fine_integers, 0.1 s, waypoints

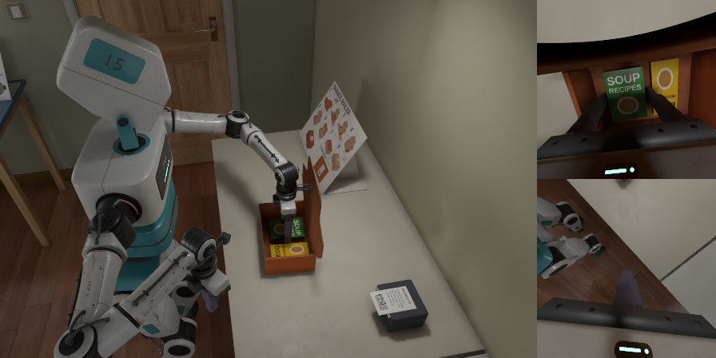R 279 -340 178, 0 0 -100, 71 -71 0, 0. L 507 41 36, 0 0 -100, 5 -100 0, 95. Base. Camera 424 -929 1156, 2 74 -67, 100 -4 -2
27942,-34026,17823,-29006,-12014,-43,0,50726,4063,3605,31397,713,-19,9549,0,0,0

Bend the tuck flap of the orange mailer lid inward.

32118,-30210,19823,-28261,-13240,-623,49,50726,4063,6605,31397,713,-102,9549,10,9,3
